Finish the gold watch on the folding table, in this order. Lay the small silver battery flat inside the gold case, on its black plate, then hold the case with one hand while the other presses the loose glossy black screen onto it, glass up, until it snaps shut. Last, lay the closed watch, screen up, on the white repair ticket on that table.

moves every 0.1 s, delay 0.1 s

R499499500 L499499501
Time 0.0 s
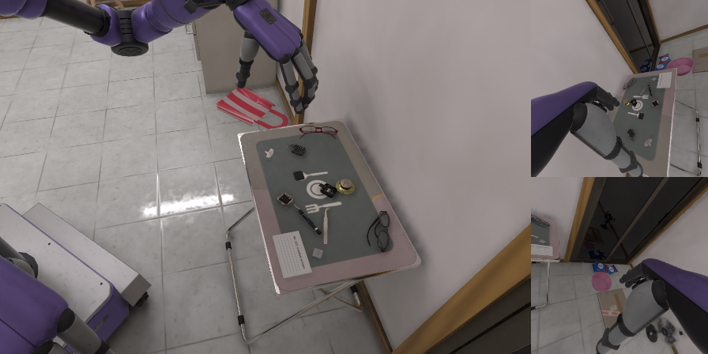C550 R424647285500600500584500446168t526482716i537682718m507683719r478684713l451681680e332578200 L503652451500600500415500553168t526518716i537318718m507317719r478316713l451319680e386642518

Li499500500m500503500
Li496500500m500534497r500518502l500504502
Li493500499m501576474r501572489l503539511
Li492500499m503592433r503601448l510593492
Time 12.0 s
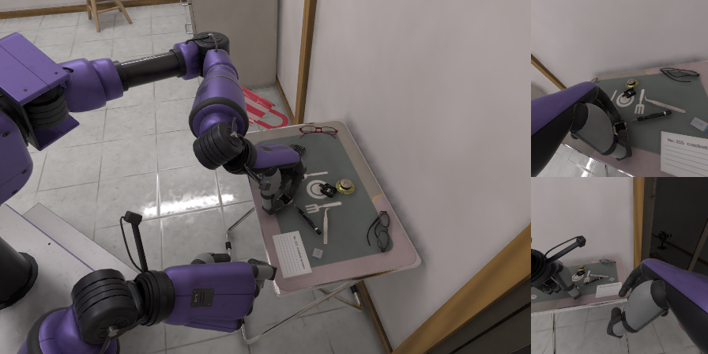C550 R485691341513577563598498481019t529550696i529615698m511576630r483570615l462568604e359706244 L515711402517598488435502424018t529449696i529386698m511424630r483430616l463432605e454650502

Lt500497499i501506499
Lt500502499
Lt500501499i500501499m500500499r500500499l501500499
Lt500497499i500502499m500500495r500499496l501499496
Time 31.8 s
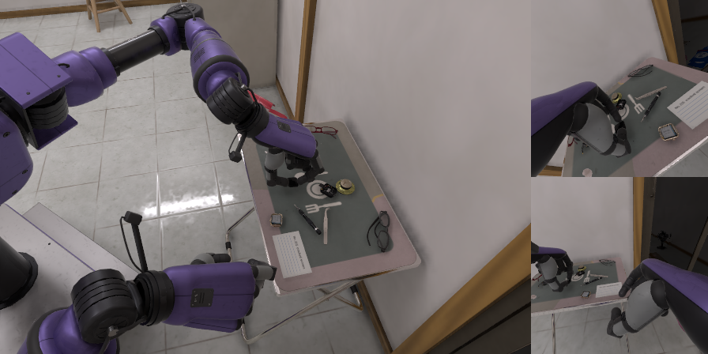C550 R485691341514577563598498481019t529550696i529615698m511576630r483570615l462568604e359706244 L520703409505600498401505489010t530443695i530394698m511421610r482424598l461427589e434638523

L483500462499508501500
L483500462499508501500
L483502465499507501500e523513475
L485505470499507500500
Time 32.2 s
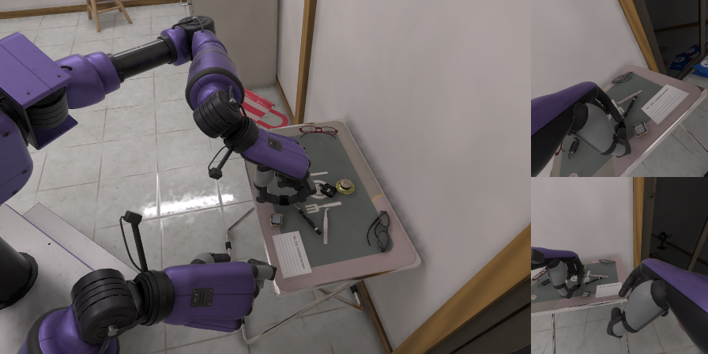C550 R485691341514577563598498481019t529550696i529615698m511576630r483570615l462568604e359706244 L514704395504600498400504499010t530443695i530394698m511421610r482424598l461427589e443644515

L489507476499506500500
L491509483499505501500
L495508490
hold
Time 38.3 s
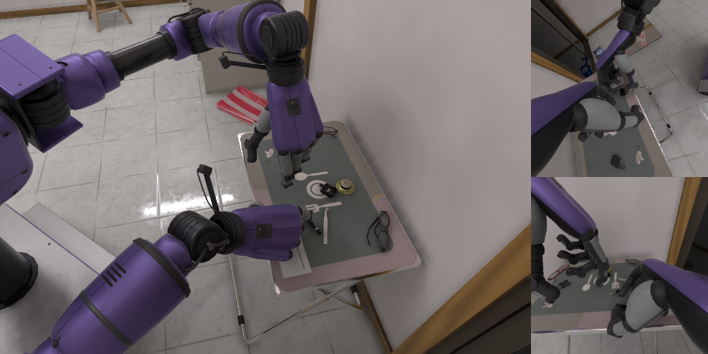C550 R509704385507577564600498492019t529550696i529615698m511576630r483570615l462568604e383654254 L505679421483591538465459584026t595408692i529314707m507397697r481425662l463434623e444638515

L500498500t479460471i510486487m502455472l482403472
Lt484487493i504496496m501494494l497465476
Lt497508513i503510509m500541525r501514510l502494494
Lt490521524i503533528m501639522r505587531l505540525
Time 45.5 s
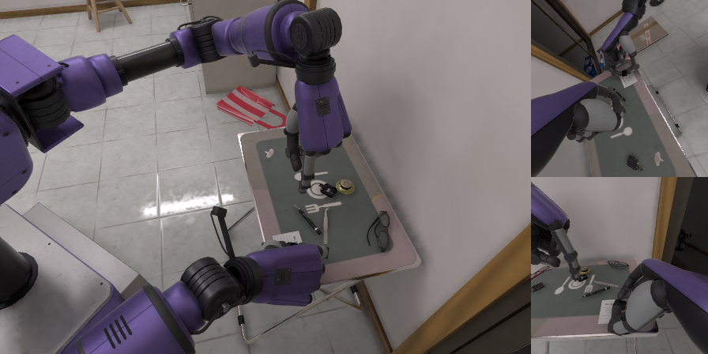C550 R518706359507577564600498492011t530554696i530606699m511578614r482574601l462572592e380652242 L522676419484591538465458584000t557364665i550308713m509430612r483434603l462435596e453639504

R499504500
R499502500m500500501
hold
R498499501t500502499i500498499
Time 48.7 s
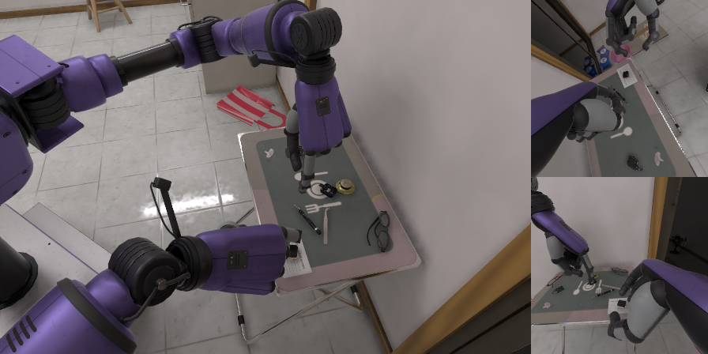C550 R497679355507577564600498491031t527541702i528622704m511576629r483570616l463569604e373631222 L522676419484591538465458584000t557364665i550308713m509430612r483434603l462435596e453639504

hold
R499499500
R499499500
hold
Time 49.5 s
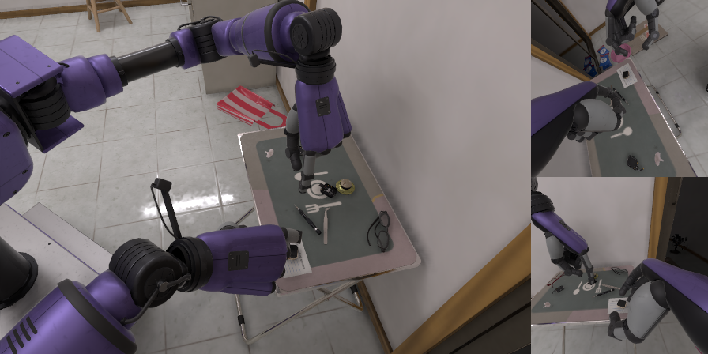C550 R497679354507577564600498492031t527541702i528622704m511576629r483570616l463569604e373631222 L522676419484591538465458584000t557364665i550308713m509430612r483434603l462435596e453639504

hold
hold
hold
hold
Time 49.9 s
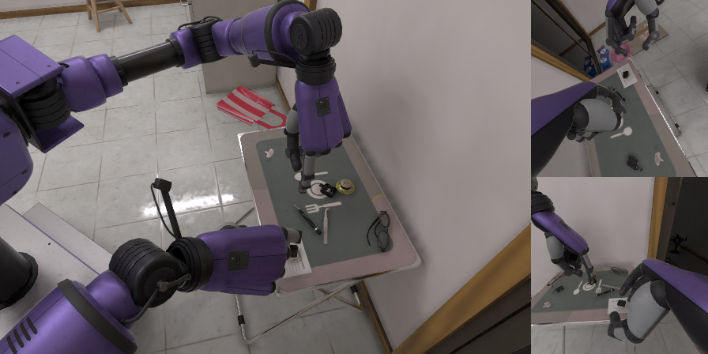C550 R497679354507577564600498492031t527541702i528622704m511576629r483570616l463569604e373631222 L522676419484591538465458584000t557364665i550308713m509430612r483434603l462435596e453639504

done
